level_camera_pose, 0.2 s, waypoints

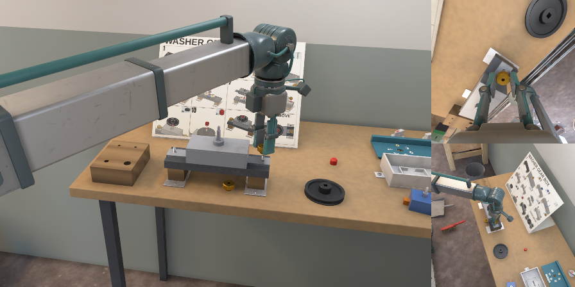R 118 400 750, 0 100 0, 47 0 -88, 27. Camera 507, 1 47 88, 100 -2 0
R530600438500600500547500412027

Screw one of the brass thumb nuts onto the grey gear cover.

R530600438500600500547500412000
